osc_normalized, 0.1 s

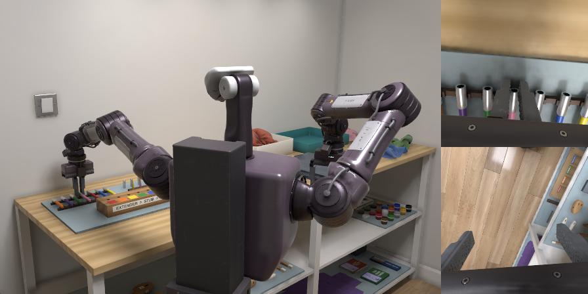R 489 -149 141, 0 0 -100, 0 100 0, 110. L 338 781 26, 0 0 -100, 90 -45 0, 11. Base. Camera -923 -394 621, 88 40 -24, 41 -91 0

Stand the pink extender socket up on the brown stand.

[0.000, 0.000, 0.000, 0.000, 0.000, 0.000, -1.00, 0.008, 0.001, 0.062, 0.013, -0.025, -0.014, 1.00, 0.000, 0.000, 0.000]
